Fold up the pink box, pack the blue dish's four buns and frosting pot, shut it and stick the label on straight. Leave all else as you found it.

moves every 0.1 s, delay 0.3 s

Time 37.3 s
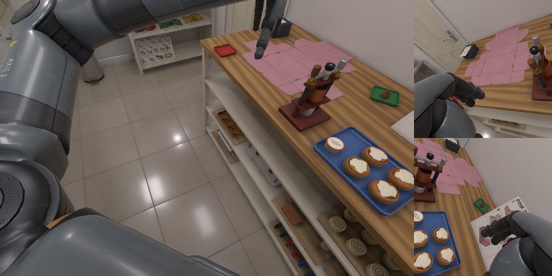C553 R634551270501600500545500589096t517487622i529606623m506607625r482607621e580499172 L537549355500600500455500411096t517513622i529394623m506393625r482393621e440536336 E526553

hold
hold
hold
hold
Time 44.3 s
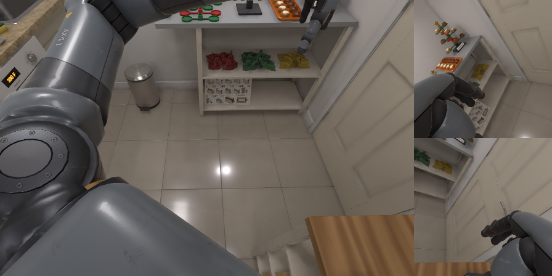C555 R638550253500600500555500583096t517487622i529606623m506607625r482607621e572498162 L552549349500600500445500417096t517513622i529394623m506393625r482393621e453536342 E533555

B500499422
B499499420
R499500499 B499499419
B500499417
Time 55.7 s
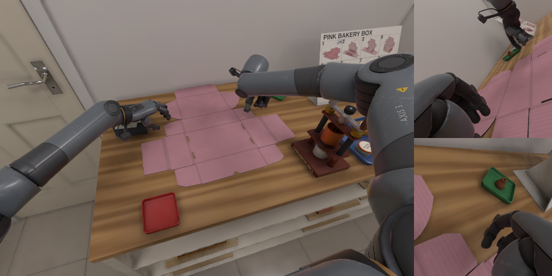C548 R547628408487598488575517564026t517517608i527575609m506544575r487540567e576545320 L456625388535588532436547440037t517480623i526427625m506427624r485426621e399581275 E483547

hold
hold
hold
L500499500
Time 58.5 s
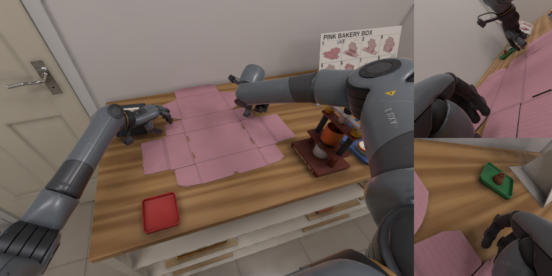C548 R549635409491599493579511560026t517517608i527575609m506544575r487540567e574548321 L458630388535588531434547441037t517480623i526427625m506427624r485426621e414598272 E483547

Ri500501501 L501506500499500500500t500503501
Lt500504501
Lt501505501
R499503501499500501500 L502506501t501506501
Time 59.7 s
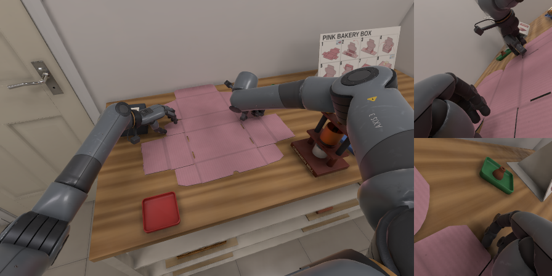C547 R546639410493600495582509556028t517517608i527579609m506544575r487540567e569552324 L462631391535589531433547442041t517484624i526427625m506427624r485426621e418596277 E483547

R492481501i499493499 L507485503501500500500t501492500
R489474497i499492499 L510476503502500502500t501489500
R487473495i500497499 L514473503500500505500t501491499
R486476494i500501500 L517477504498500508500t500498499
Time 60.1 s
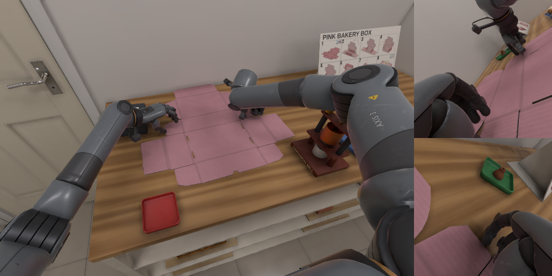C548 R545637409492600495582510556029t517517608i527580610m506544575r487540567e569550323 L463630391534589530433546442045t516489624i526427625m506427624r485426621e418595276 E483547

R482481494500500499500 L522481508496499510500
R479484494i500502500 L524486509496499510500
R475489492 L527490509496499510500e514477519
R476492492 L526493509496499509500e514474519
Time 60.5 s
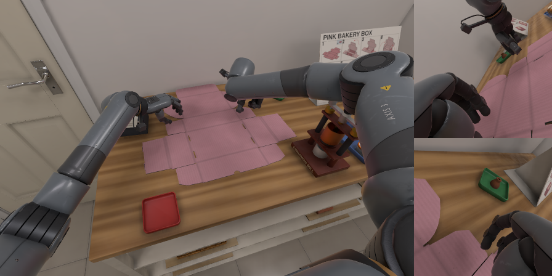C548 R541627408491599495582510557025t517517608i526574609m506544575r487540567e570545323 L468621392530591530430542442035t517478624i526427625m506427624r485426621e419592279 E483547

R485495494 L516495505498500506500
R495499498 L505499502499500502500
hold
hold
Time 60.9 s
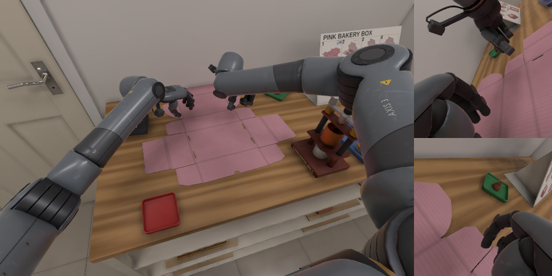C548 R530621405492600495582509557026t517517608i527576609m506544575r487540567e567542324 L479616396513596524425526439036t517479623i526427625m506427624r485426621e425583287 E483547

L500500499
hold
R510504503 L490503497502500497500
R527511509 L473510493503501491500
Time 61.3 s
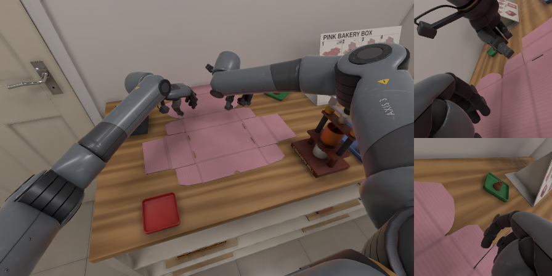C548 R529621404492600495582509557026t517517608i527576609m506544575r487540567e566542324 L480616396512597523425524438036t517479623i526427625m506427624r485426621e426581288 E483547

R539516513e512505496 L460515489504501487500
R542518514500500501500e512506496 L458516488505501486500
R536520512 L464518490504501488500
R525523508 L476522493503501492500
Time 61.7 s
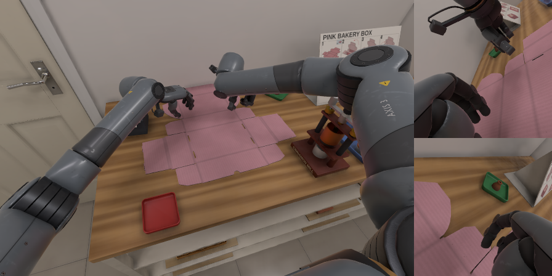C548 R534623406492600494582509557026t517517608i527576609m506544575r487540567e568544323 L475617395517595525426530439036t517479623i526427625m506427624r485426621e421585285 E483547

R514525504 L488525497502500495500
R504525501 L496526499
R497519500 L502519501
R495508498 L506509501
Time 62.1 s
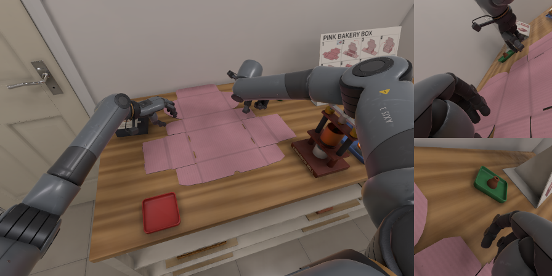C548 R549632411491599494582510557026t517517608i527576609m506544575r487540567e571548323 L461625392534589530432545443036t517479623i526427625m506427624r485426621e415592277 E483547

R493502497 L508504501t499502501
R493502498 L509503503
R494502500 L508503503t500503501
Lt501502500
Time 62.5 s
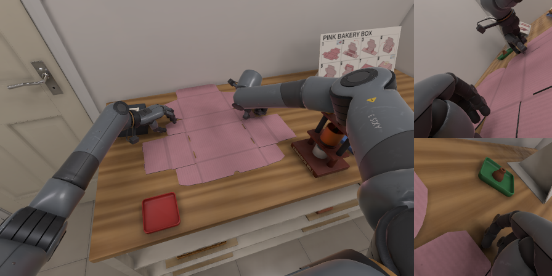C547 R549639411492600495582510557026t517517608i527576609m506544575r487540567e570552323 L461632392536588531433547443034t517478623i526427625m506427624r485426621e417594277 E483547

Ri500498500
Lt503500500
hold
R497502500i500497500 Lt504499501
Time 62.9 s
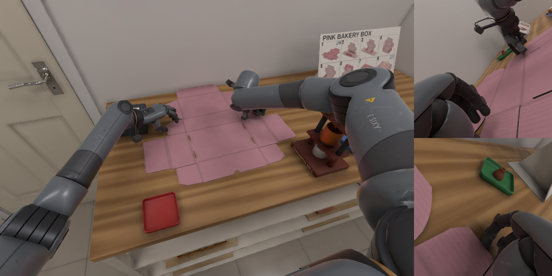C547 R548639411492600495582510556027t517517608i527578609m506544575r487540567e569553324 L463632393535588531433547443037t515481624i526427625m506427624r485426621e418593278 E483547

R497501500 L503504501t504498501
R497500501i500496500 L503502501
R497500501 L503501501
R497498500 L503500501t504497500
R497496500i500496500 L503498500t504496500
R497493500 L503495500t504495500
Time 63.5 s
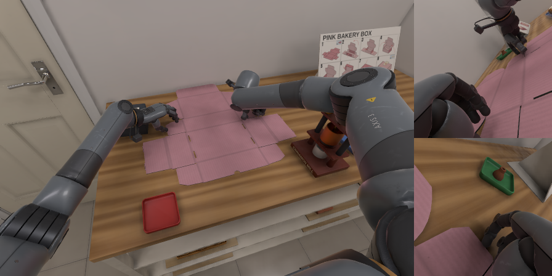C547 R548639411492600495582510556027t517517608i527578609m506544575r487540567e569552323 L463631393535588531433547443039t515482624i526427625m506427624r485426621e418593278 E483547

R496491500i500495499 L503493500t504493499
R496490499i500494499 L503490500
R495491499 L504489500t503491499
R495493499i500494498e499492500 L504491500t502491499
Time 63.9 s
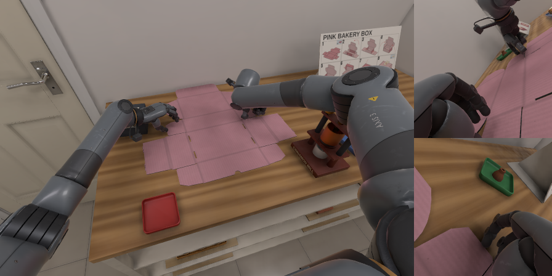C548 R548638410492600494582510556027t517517608i527578610m506544575r487540567e570551323 L463631392535589531433547443040t517484624i526427625m506427624r485426621e418593278 E483547

R496496499 Lt502490499
Lt502489498
hold
L504499501t502489498
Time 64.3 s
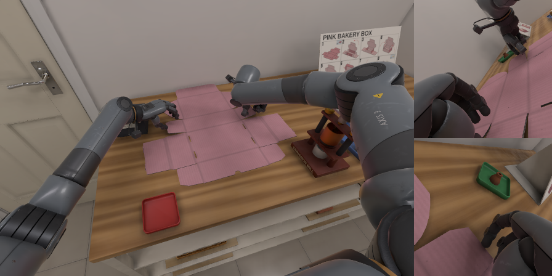C548 R547634410492600495582510556027t517517608i527577610m506544575r487540567e570549323 L464627393535588531433547443040t518484624i526427625m506427624r485426621e417593278 E483547

Lt503489498
Ri500494498
hold
R494496499 L506495501500500500500t503489499
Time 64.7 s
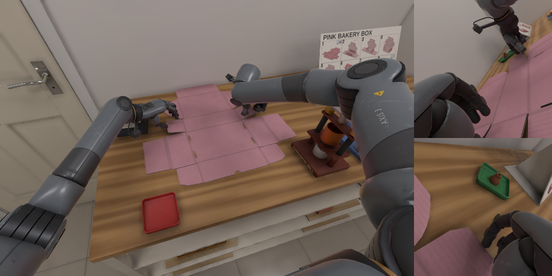C548 R547634410492600495582510556027t517517608i527577609m506544575r487540567e570548323 L464627393535589531433546443038t517482624i526427625m506427624r485426621e417593278 E483547

R491488497 L510487502500500502500
R487482496 L515481504499500504500
R484481495 L518481505498500505500t504488498
R482484495 L521483506498500506500
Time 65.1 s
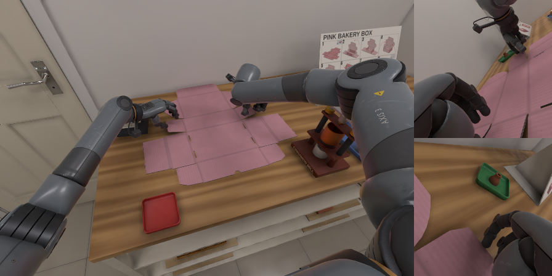C548 R547633410492600495582510556026t517517608i527576609m506544575r487540567e570548323 L464626393534589531432546442038t516481623i526427625m506427624r485426621e417592278 E483547

R481487495i500495500 L523487507498500507500
R479490494i500497501 L525491508497500508500t503492499
R479492494 L525495508496499508500t502495500
R488495497i500500501 L515498504497499507500t501499501
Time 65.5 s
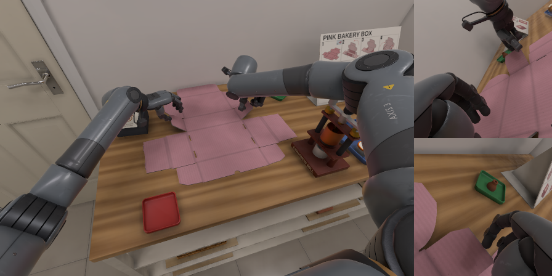C547 R542625409492600495582509556025t517517608i526574607m506544575r487540567e571544323 L469618395527592529429539442034t517477623i526427625m506427624r485426621e418588282 E483547

R505497502i500501501 L496501498t500503501e494497499
R524503508500500499500i500502501 L476506491t500506501
R537510512i500502500 L460513486501500498500t499506501
R534521511500500500500i500502500e505509499 L463521487502500497500t498506501
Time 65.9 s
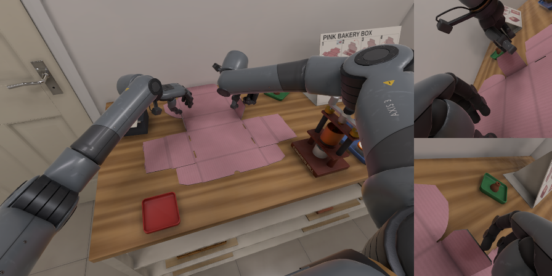C548 R534621407492600495582510557024t517517608i526572609m506544575r487540567e569543323 L477615396516596525425528440026t519470622i526427625m506427624r485426621e423582287 E483547

R519532506i500502500 L481532494501500498500t498505500
R499530500500500501500 L503530501499500499500
R484516495 L518515506498500499500t499502500
R477498493499500502500 L524499508499500500500
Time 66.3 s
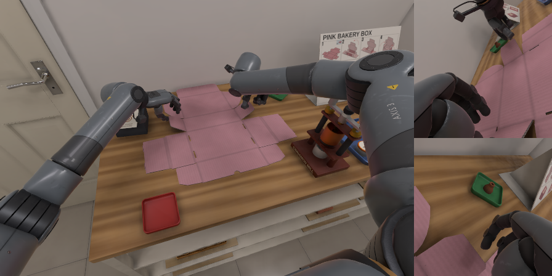C548 R547626411492600494582510557025t517517608i526574609m506544575r487540567e572545322 L464620392517595526426530440033t518476624i526427625m506427624r485426621e414587281 E483547

R478487492498500504500 L521489506499500502500
R479483492496500505500 L520485506500500503500
R479484493495500506500i500499499 L522486507500499503500
R478488494495500507500 L523491508499498503500
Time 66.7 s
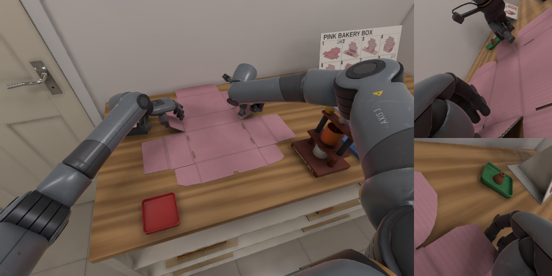C548 R543633409490599493582512556026t517517608i527576609m506544575r487540567e569548323 L469627393518595524426530440037t517480623i526427625m506427624r485426621e419588282 E483547

R477494493495500507500e494494501 L525494508499497504500t501498500
R477498493495500507500 L525499509499494504500t501497500
R476503493495499507500m500501501 L523505509498490504500
R477511493494499508500i500497500 L521511510497487504500t501497500
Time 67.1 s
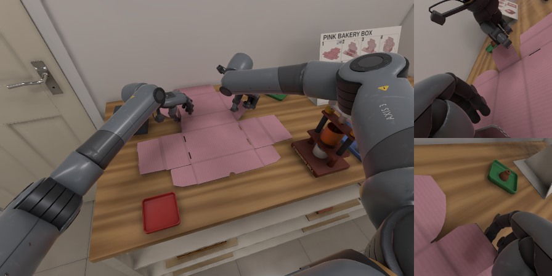C548 R533626406482598488581522555027t517517608i527577609m506543575r487540567e569546323 L478622396514596524426526438038t516482624i526427625m506427624r485426621e426584287 E483547

R479520493493500508500 L519517511497485504500
R483527495493500508500 L516522511497486503500
R487522499495500508500i500501500m500501502 L514524508497488502500t500499499e532487504
R492515497496500506500i500501500m500500501 L509517504498491502500e525486502
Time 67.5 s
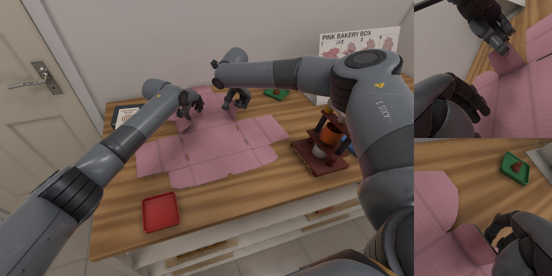C547 R523624405472594482577534554026t517517608i527577609m506543572r487540567e565545325 L488623400505597522433519428036t517480624i526427625m506427624r485426621e436580291 E483547

R496510496m500499500 L502507501
R502501499t499501500i500500502m500499499 L496495500501502500500t500501500
R508483504501500499500t499500499i500501501 L490481498502508498500t500502501e463504501
R515471505502500498500 L485470494503512497500e452501499
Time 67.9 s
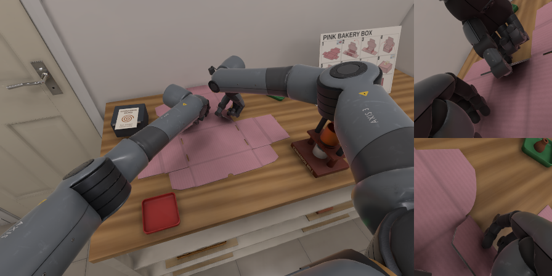C548 R517633402462589475573546550028t518515609i527575607m506544576r487540567e561551325 L493632403497598518446514417035t517478623i526427625m506427624r485426621e449576292 E483547

R519467504502500498500 L481465489504514497500
R523466506502500498500 L478465487504516497500
R527469508501500497500 L475466487504516497500
R522477507501500498500 L479475491502513497500e476500493
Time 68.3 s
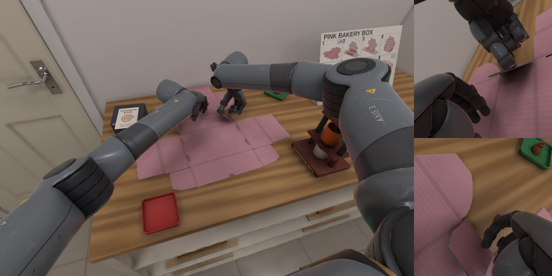C548 R520628402463589475574545551027t517516607i527575609m506543575r487540567e565548324 L490625401501598521439517422037t517480624i526427625m506427624r485426621e438576291 E483547

R511489504 L488488496
L497497498500502499500
hold
L500500500
